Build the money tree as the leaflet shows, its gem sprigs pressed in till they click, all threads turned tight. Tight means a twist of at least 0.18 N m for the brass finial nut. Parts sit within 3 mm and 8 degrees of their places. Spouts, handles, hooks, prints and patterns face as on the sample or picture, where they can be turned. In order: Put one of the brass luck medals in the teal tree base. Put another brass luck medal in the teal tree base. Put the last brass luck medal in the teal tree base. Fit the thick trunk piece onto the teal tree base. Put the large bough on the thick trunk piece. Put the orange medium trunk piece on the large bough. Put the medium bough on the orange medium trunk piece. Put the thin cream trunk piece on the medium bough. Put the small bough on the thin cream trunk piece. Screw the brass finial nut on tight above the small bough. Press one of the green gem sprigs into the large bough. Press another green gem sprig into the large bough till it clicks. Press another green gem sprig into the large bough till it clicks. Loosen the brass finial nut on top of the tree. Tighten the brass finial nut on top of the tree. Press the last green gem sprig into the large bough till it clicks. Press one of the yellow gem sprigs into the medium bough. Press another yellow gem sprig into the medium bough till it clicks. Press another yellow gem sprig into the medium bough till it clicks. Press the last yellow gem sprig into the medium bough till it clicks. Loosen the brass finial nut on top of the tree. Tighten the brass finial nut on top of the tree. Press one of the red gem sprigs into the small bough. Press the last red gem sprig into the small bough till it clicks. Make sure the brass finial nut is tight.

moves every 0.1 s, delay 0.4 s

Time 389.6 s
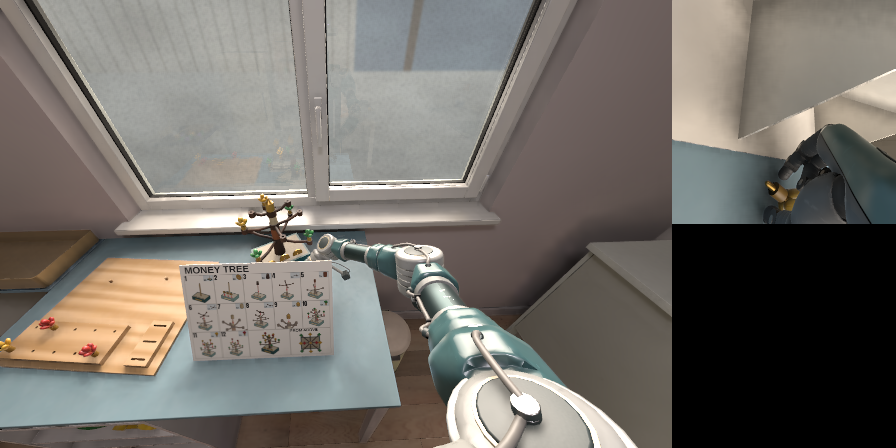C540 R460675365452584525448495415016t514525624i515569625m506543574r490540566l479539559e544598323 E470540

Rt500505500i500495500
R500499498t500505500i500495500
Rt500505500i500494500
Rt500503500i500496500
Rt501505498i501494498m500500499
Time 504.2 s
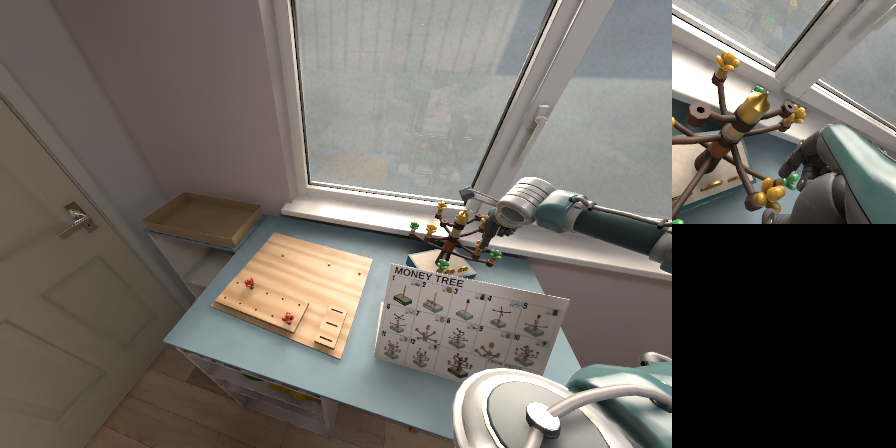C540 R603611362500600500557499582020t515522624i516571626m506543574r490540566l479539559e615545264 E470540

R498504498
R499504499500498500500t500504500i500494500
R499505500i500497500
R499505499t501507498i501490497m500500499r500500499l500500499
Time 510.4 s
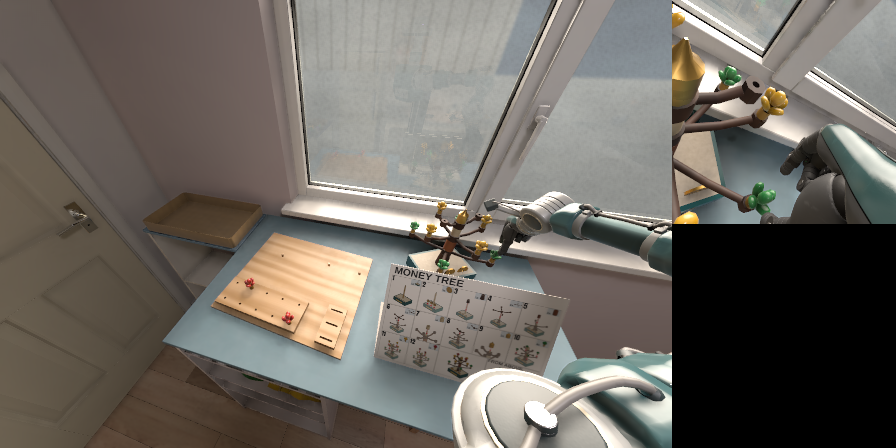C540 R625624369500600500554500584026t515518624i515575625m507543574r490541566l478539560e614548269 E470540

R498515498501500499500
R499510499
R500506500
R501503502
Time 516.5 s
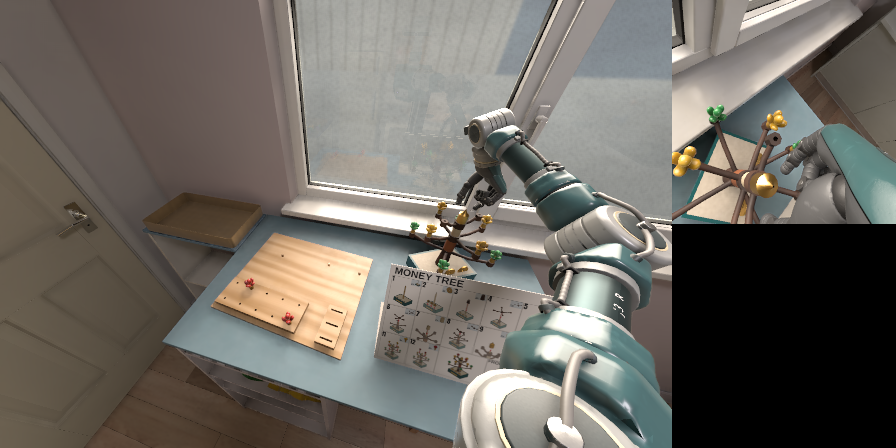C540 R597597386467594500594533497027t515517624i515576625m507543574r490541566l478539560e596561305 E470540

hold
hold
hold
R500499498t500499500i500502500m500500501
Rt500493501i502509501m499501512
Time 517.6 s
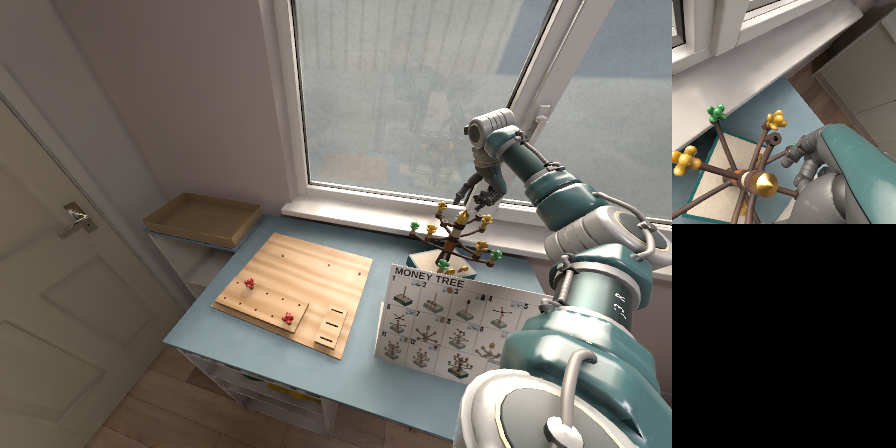C540 R597597386467594500594533498039t515510626i517585627m506544588r490541566l478539560e596561305 E470540

hold
Rt500505501i500490501m500492500
Rt500511501i500484501m500488500
Rt500515501i500485501m500488500
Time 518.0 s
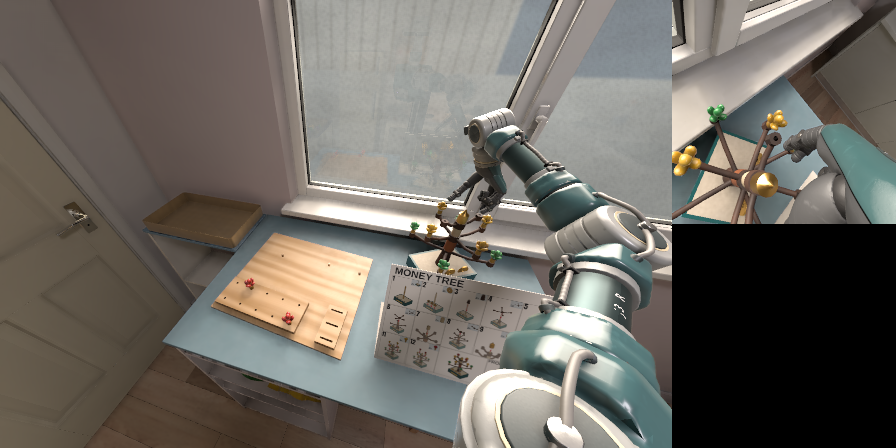C540 R597597386467594500594533498096t515488623i523606624m506601625r490541566l478539560e596561305 E470540

Rt500513500i500488500m500489500
Rt500512500i500488500m500488500
Rt500512500i500495500m500488500
Rt500506500i500495500m500495500
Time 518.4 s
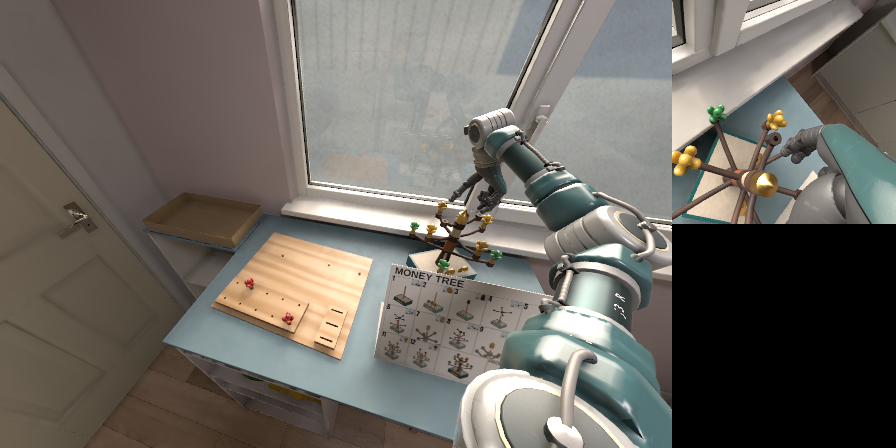C540 R597597386467594500594533498084t515495624i523593625m506595625r490541566l478539560e596561305 E470540

Rt500505500m500496500
hold
Rt501512499i500493500m500493499r500500498l501501498
Rt500501500i500499500m500499500r500500501l501500500
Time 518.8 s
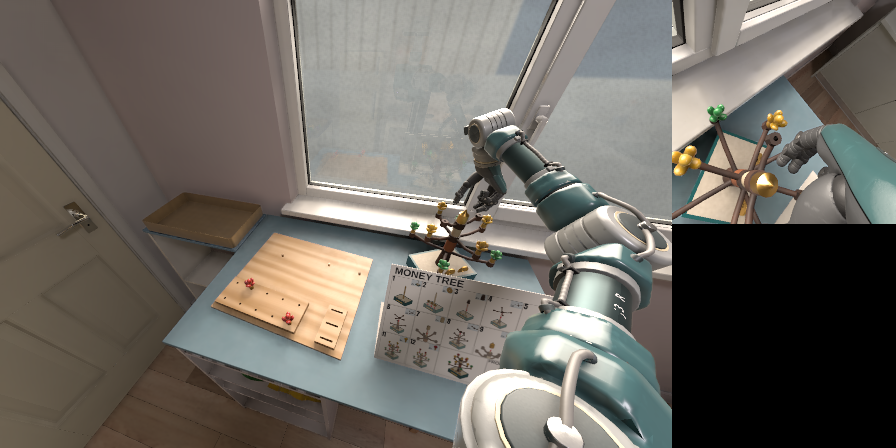C540 R597597386467594500594533498056t515511624i523582625m506582625r490541566l478539560e596561305 E470540

Rr500500501
Rl500500501
hold
hold
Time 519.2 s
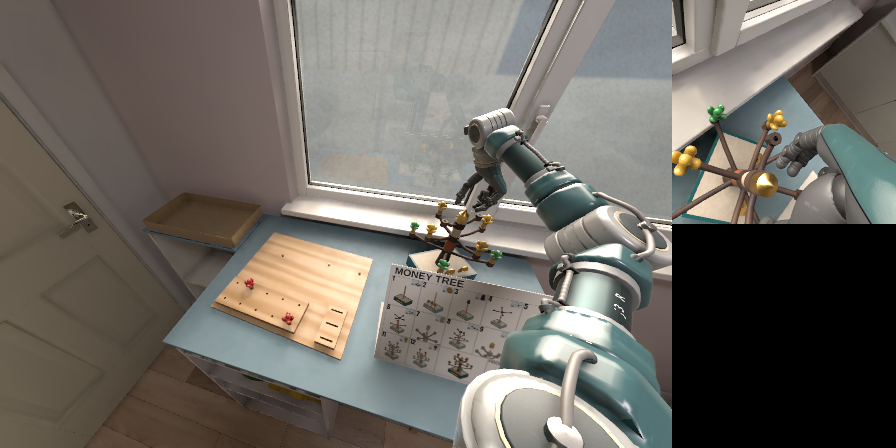C540 R597597386467594500594533498044t515518624i523577625m506577625r490541565l479539559e596561305 E470540

R500505498t500506500i500495500m500495500
R500512498t500506500
R500516499
R501517499t500503500
R501516499t501513498i500494499m500494499r500500498l500500498
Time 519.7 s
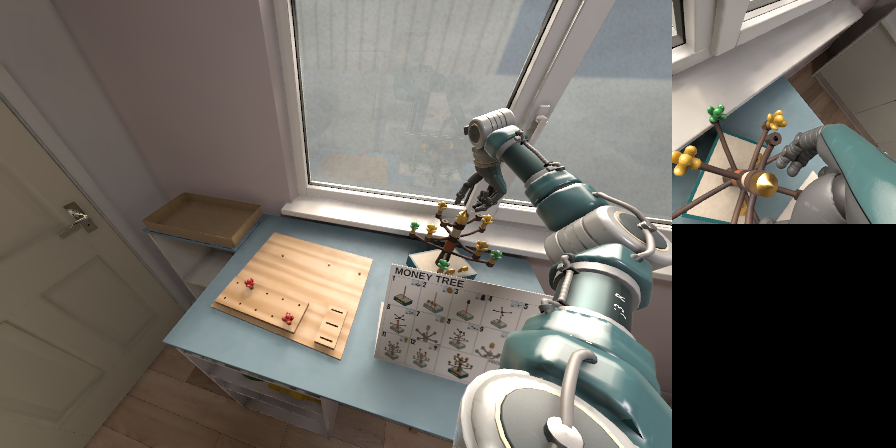C540 R597597386467594500594533498050t515514624i523579625m506579625r490541566l479539560e596561305 E470540

R500513498t500501500i500499500m500499500r500499500l501500500
R500507498t501510498i500494499m500494499r500500498l500500499
Rt499495501i500501501m501502501r500500501l500500501
hold
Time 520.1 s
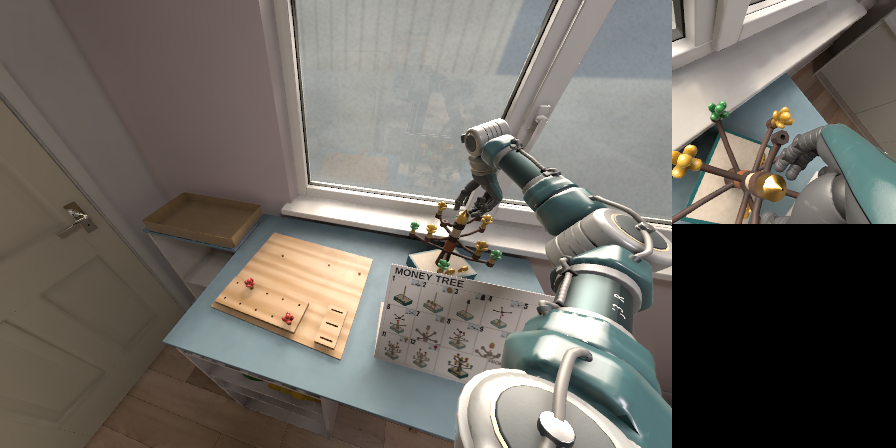C540 R598603387467594500594533498039t515520624i523574625m506574625r490541566l479539560e597562304 E470540

R499499498t499494501
Rt500501500i500497500m500497500
R500500498t500505500i500494500m500490500
R500501498501499500500t500510500i500494500m500492500
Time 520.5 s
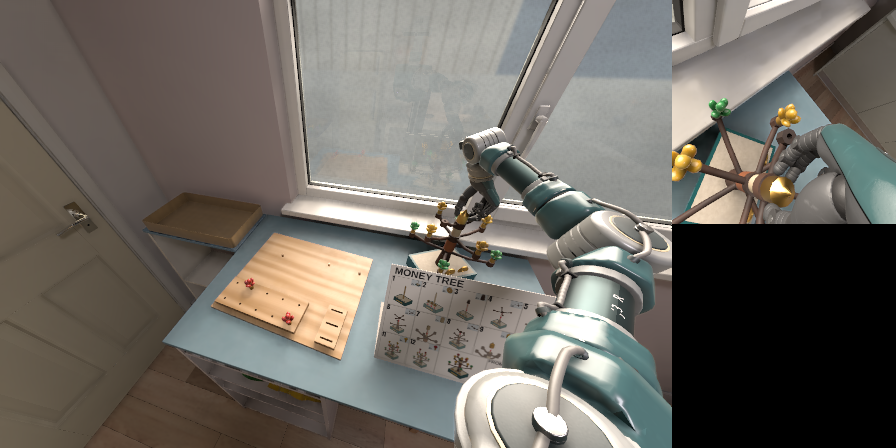C540 R598607387467594500594533498028t516526623i523570625m506570625r490540565l479539559e597563303 E470540

Rt500505500i500494500m500499500
R498500498500499501500t500501500i500498500m500498499
R499501499500498501500t501517495i499491497m499489496r500500498l501500499
R499500499500497500500t503531488i498484494m499482493r500500497l501500497
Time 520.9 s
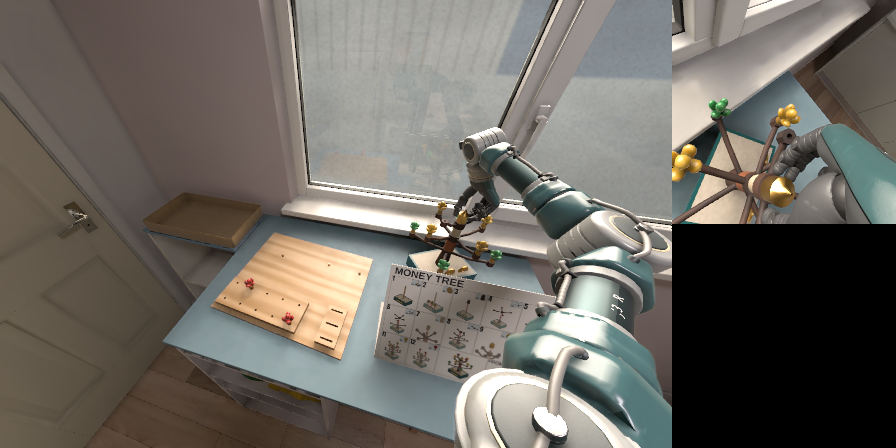C540 R598607387467594500594533498030t515524624i523569626m507569626r490540566l478539560e597563303 E470540

R498500498500496500500t505542480i497479492m499477490
R498499498500493500500t504539482i498482493m499479490r500500497
R498499499500488501500t504540481m499477489r500500497l501500497
R499500499500483501500i497481493
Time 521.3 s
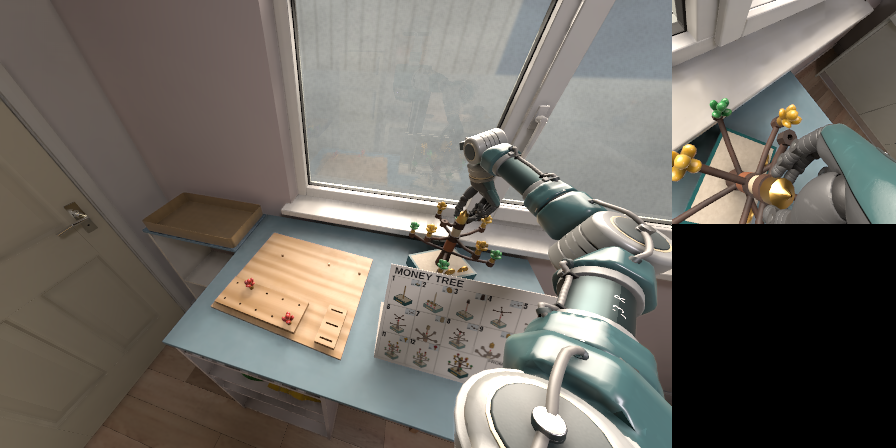C540 R598608387466594500594534500026t515526625i524566626m506567626r490540566l479539559e597563303 E470540

R499500499500479501500t502537483i496482494m500478490r500500497
R498499500500476502500t499535484i496483494m499479491r500500497l500500498
R498499501500474502500t496533485i497483494m500481491l500500498
R497500501500474502500t495532486i498484494r500501497
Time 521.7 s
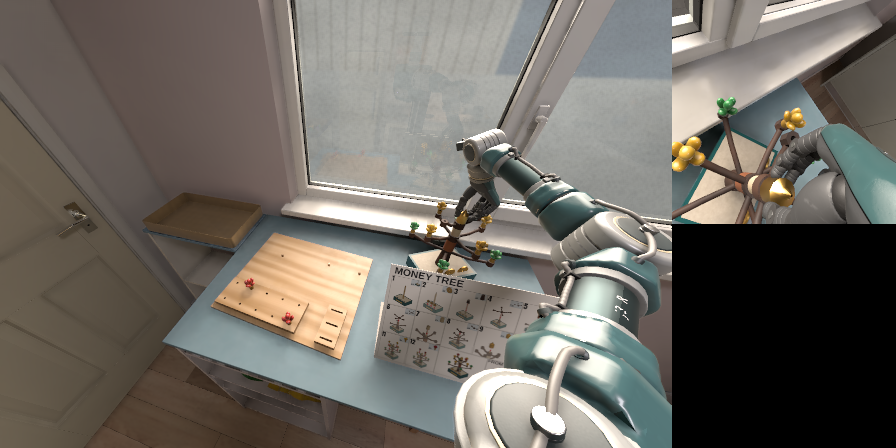C540 R598608387468594496594533510022t517528624i525564625m506567626r490540562l479539556e598562303 E470540

R497500500501474501500t494531487m501483492l500501499
R497499499501474501500i498486495l500501499
R497499499500474502500i498487496r499501499
R497500498499474502500t497532487i498486496r499501499l500501499
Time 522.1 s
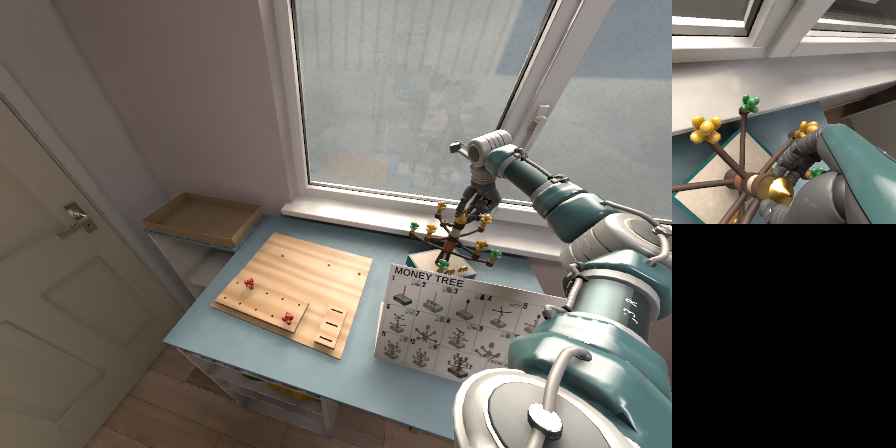C540 R598608387471594484585533541022t521528624i523565625m504565626r490540559l479539553e600562301 E470540

R497500498499475502500
R498500498499475502500t499533486i498486495m501481492r500502499l500501499
R498500497499474501500
R498499497499474501500
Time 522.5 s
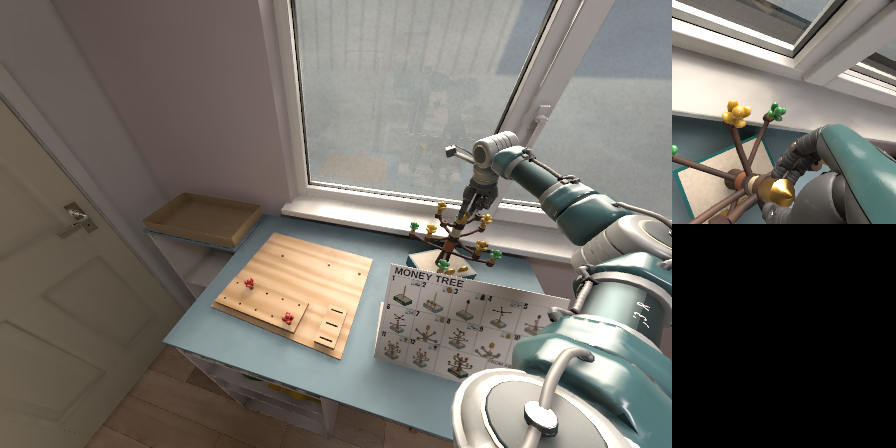C540 R598608387479595475563533570023t517527624i524564625m505567626r490541557l479540552e601560298 E470540

R498499497498475501500t501532487i497488496m499481492
R498499497498475501500
R498499497498475501500
R499499497498475501500
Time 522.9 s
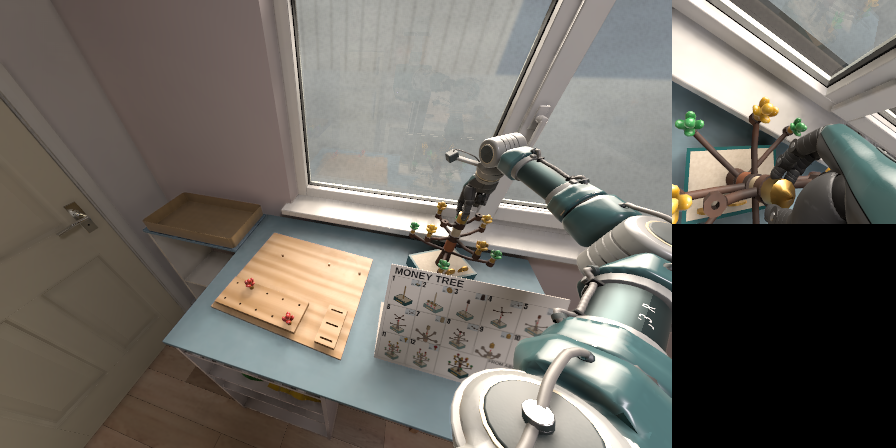C540 R597608387490595469532532589023t514527624i524562625m507567625r490543556l478541551e602560297 E470540

R499500497498475501500t504533487
R499500497498476500500
R500499497498485500500
Rt503534486
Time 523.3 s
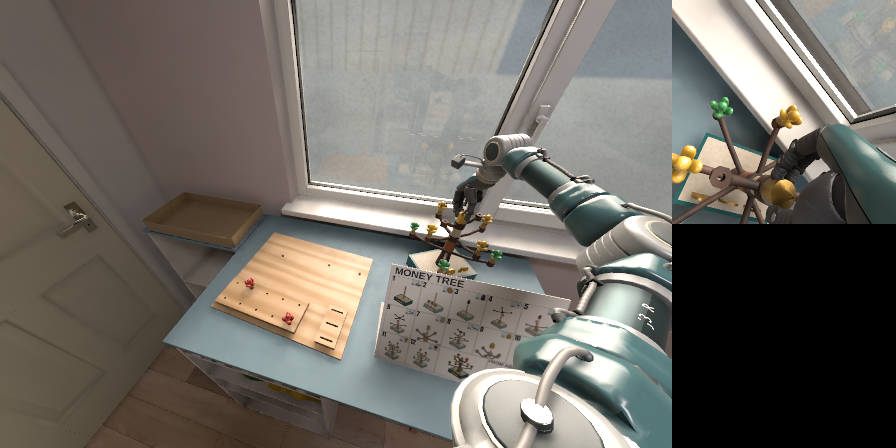C540 R597608387502595468497532595023t513527624i524562625m506567625r490543556l478541551e602560297 E470540

hold
R500499497499500499500
hold
hold
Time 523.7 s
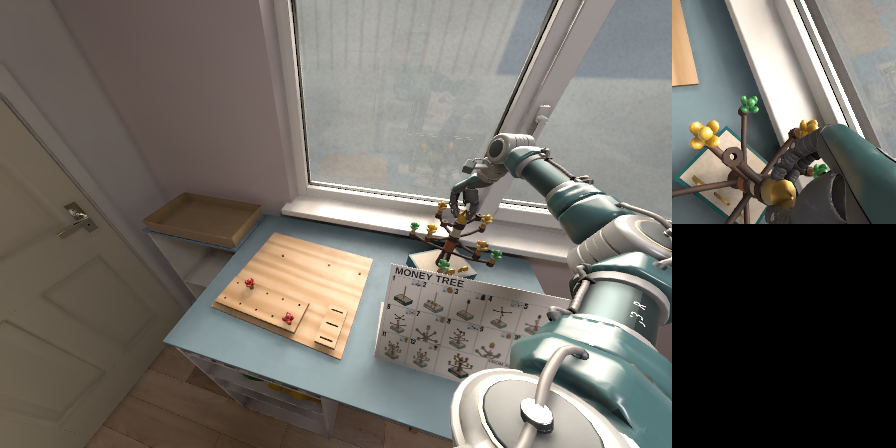C540 R597608387512595470467533589023t514526624i524563625m506567625r490543556l478541551e601561299 E470540

Rt502527491i498491497m500485495
Rt501509498i499497499m500495499
R500498498t500499500i500501500m500501500
R500497498t500499500i500501500
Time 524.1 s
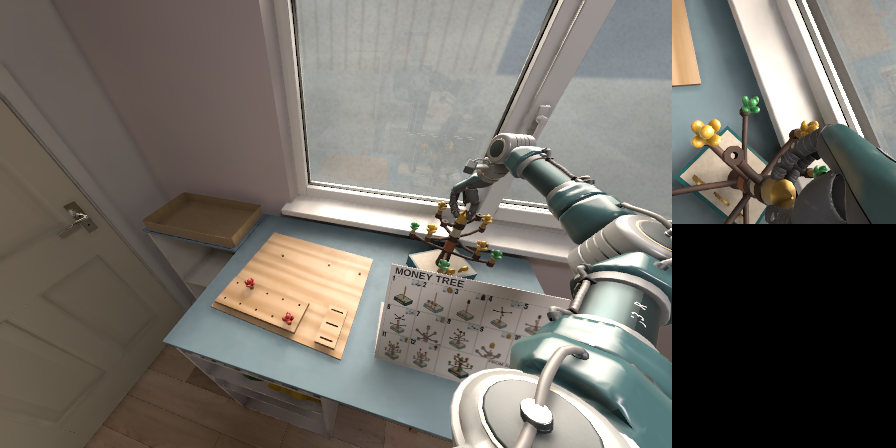C540 R597608387512595470466532588023t514526624i524563625m506567625r490543556l478541551e601561299 E470540

R500495498t500498500i500501500m500502500
R500493498t500498500i500501500m500503500
R499488498t500494500i500505500m500506500r500499501l500499501
R499482497500501500500t501491500i499512500m500510500r500499502
R502472495502506500500t501493500m500507500r500498506l500499504
R507466493505512500500i500507500m500503500r500499504
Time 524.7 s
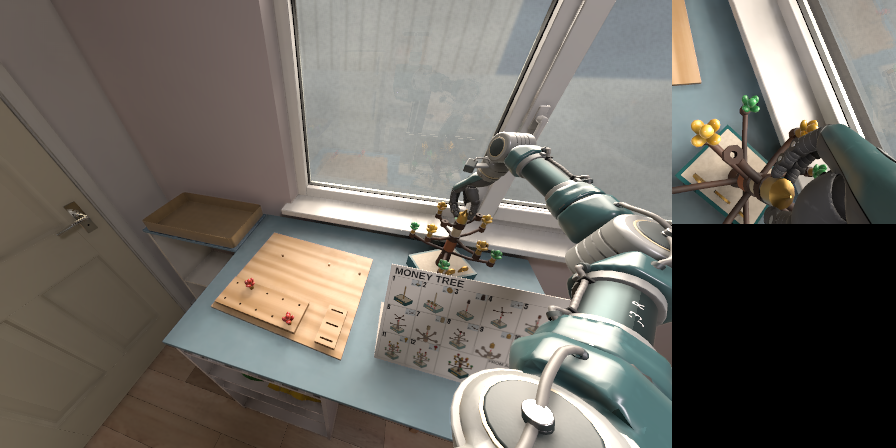C540 R597607387512594469467533588028t514524624i524566625m506569625r490543556l478541551e601561299 E470540

R516477487506515499500i500501500r500497504l501499506
R523494483507516499500r500499505
R525508482507517499500l501499504e519489469
R523515483507517499500t500501500
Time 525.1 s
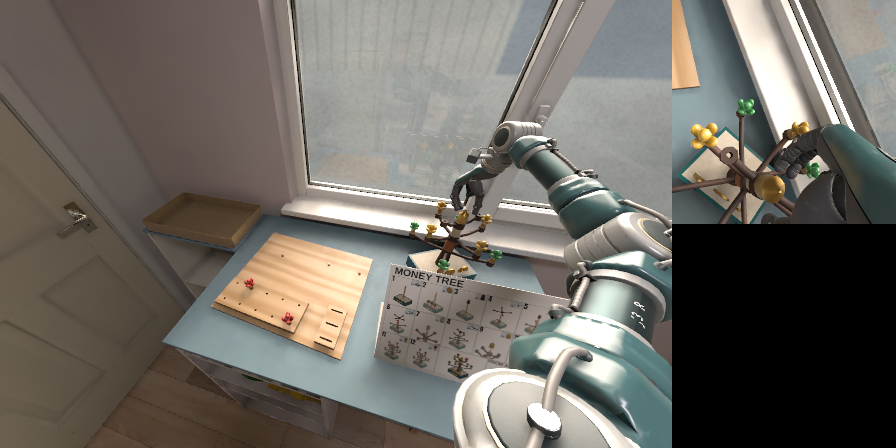C540 R597601386512594469468533589042t514518624i524574625m506576625r490542557l478541552e600560299 E470540

R519518485507517500500
R519519485507517499500r500500501
R518519485507517499500
R518520485507517499500
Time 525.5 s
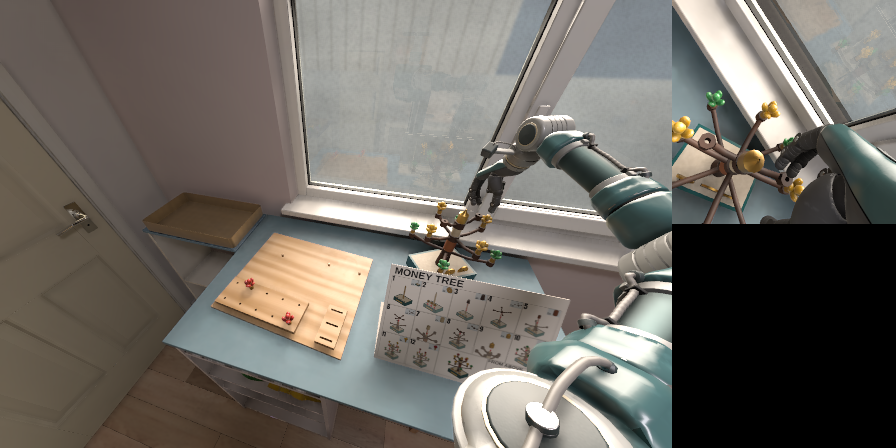C540 R607595381506597477493524597047t515515624i524577625m506577625r490540564l479539558e608555288 E470540

R517521486507517499500
R517523487506516499500
R515525488506516499500
R512527490506515499500
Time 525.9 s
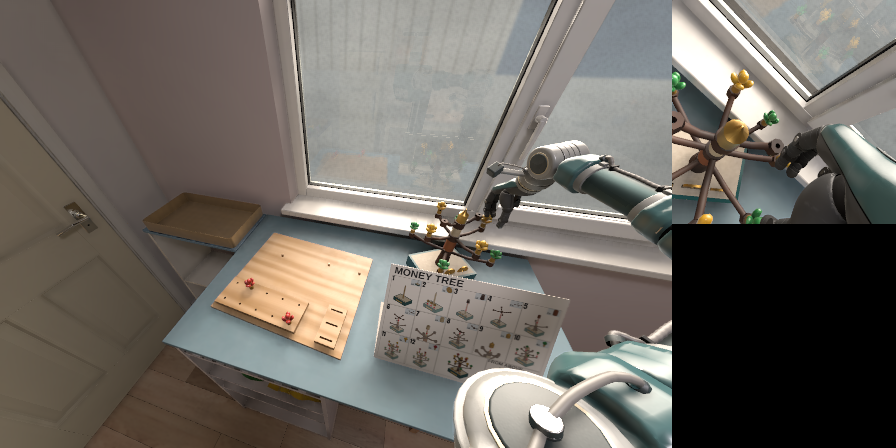C540 R614603376502599484515515598046t515516624i524577625m506577625r490540566l479539559e612550275 E470540

R507526493505512499500
R503522495504509499500
R500513497502505500500
hold
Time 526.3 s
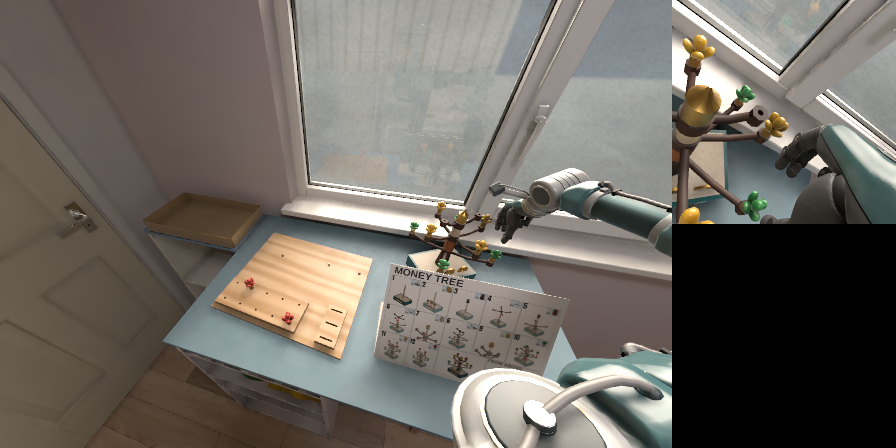C540 R622613371500600494540506592046t515516624i524577625m506577625r490540566l479539559e614546269 E470540

hold
hold
hold
R499505500
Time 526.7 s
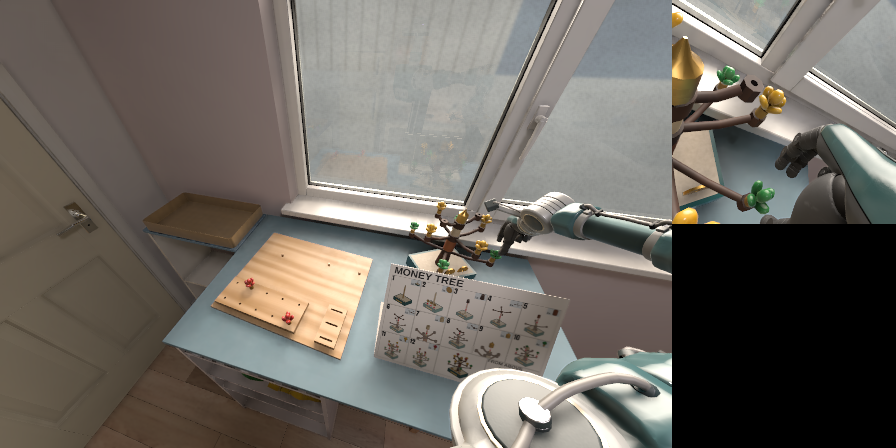C540 R625624369500600500555500584046t515516624i524577625m506577625r490540566l479539559e614546269 E470540

R499511500
R499516500
R499518500
R498515500
R499510499
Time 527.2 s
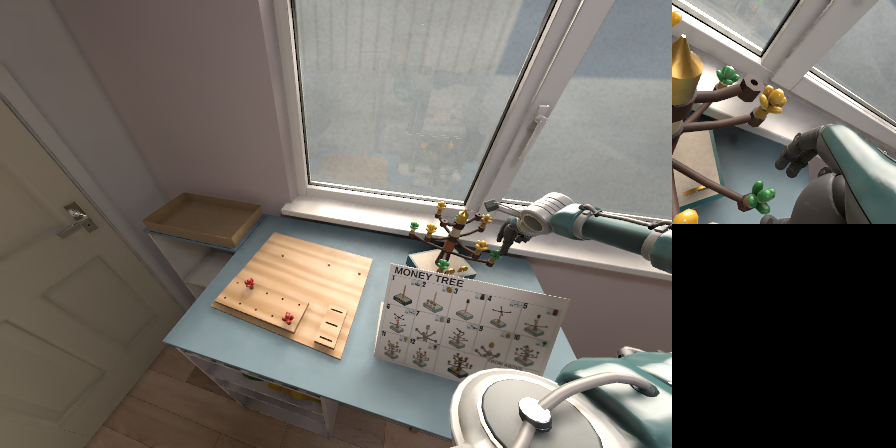C540 R625625369500600500555500584046t515516624i524577625m506577625r490540566l479539559e613546270 E470540

R500505500
R501502502
R502501504
R502500504
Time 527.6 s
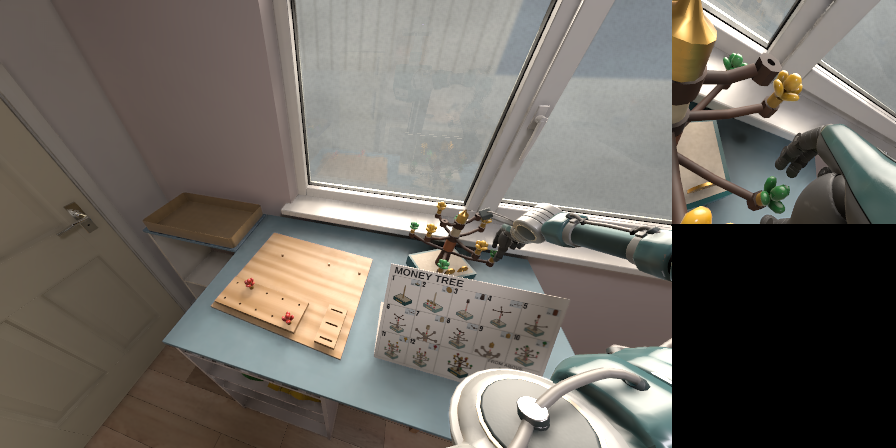C540 R625632370500600500555500584046t515516624i524577625m506577625r490540566l479539559e613548273 E470540

R502499503
R501499502
R500499501
hold
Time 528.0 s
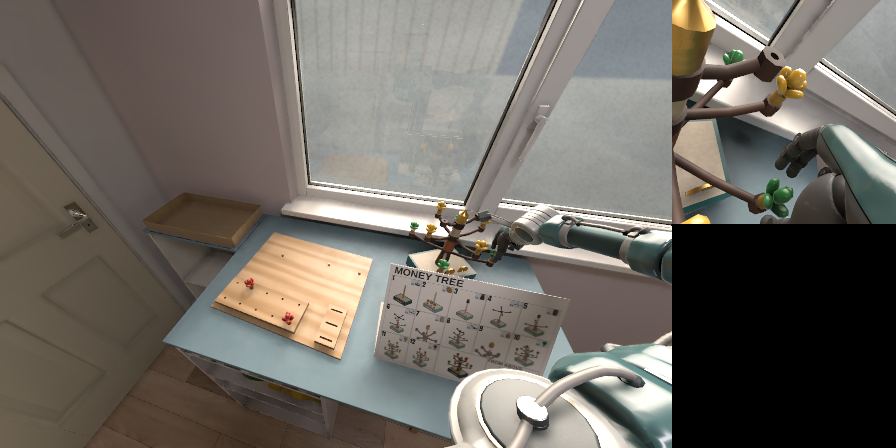C540 R626634371500600500555500584046t515516624i524577625m506577625r490540566l479539559e612549275 E470540

hold
R496499495
R494499491
R494499489
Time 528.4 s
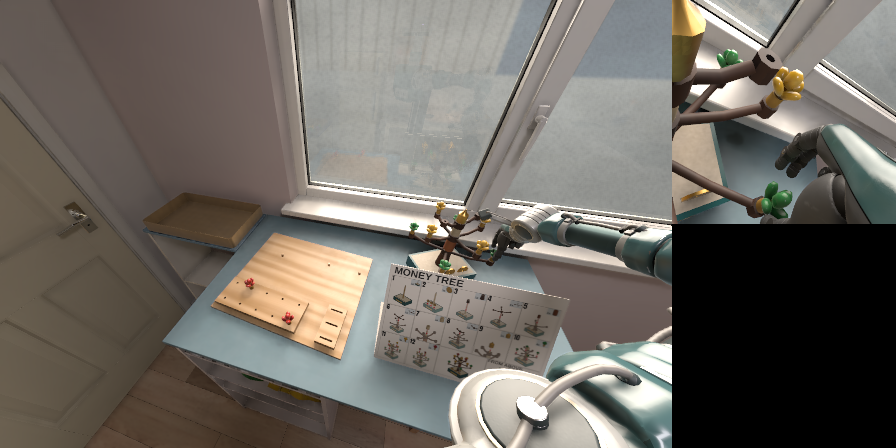C540 R627634373500600500555500584046t515516624i524577625m506577625r490540566l479539559e612550276 E470540

R494500488
R494500490
R496499493
R497499496
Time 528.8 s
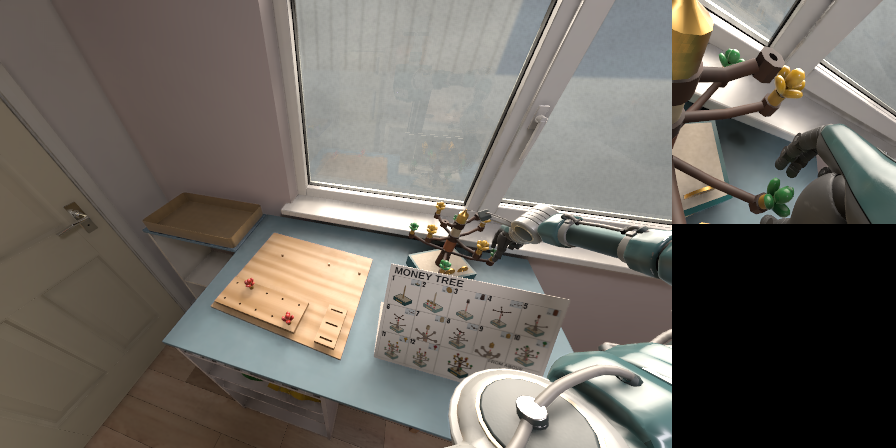C540 R626634371500600500555500584046t515516624i524577625m506577625r490540566l479539559e612549274 E470540

R498500498
hold
hold
R500499502
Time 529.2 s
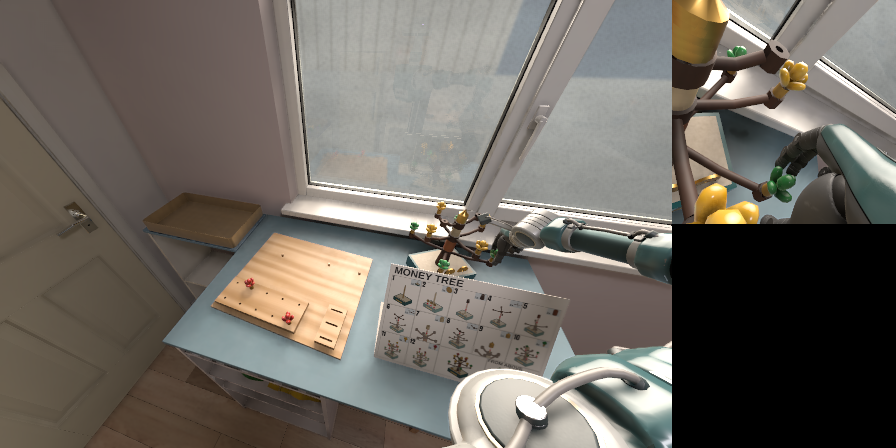C540 R624634368500600500555500584046t515516624i524577625m506577625r490540566l479539559e613547272 E470540

R502499505
R504499507
R504499506
R503499504
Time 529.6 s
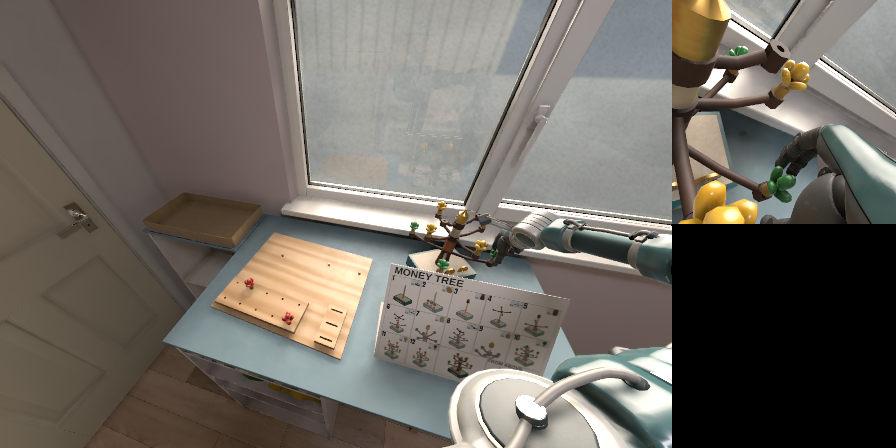C540 R624634368500600500555500584046t515516624i524577625m506577625r490540566l479539559e613547272 E470540

R501499503
hold
R500500500
R500500500
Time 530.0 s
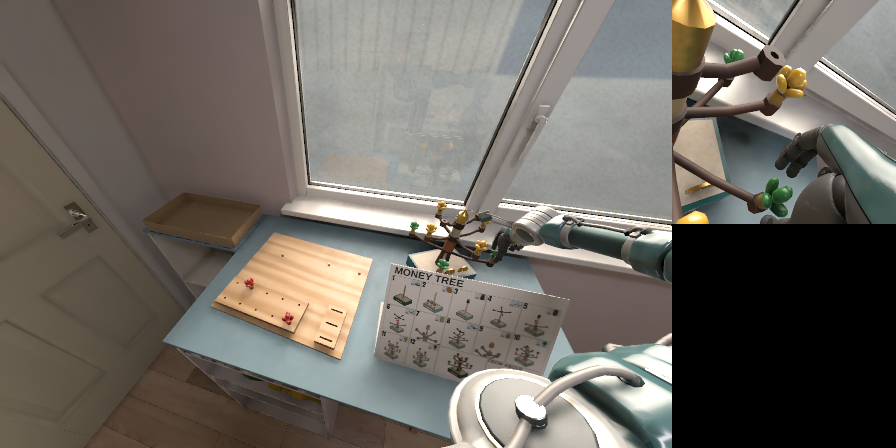C540 R626634370500600500555500584046t515516624i524577625m506577625r490540566l479539559e613548274 E470540

hold
hold
hold
R497499497
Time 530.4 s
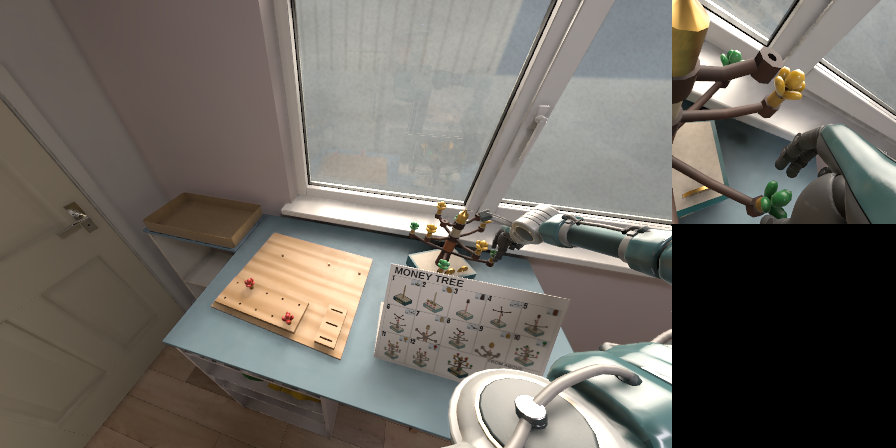C540 R626634371500600500555500584046t515516624i524577625m506577625r490540566l479539559e612549275 E470540

R496499495e501503497
R496497494
R497495494
R497487496
R498478498500499500500
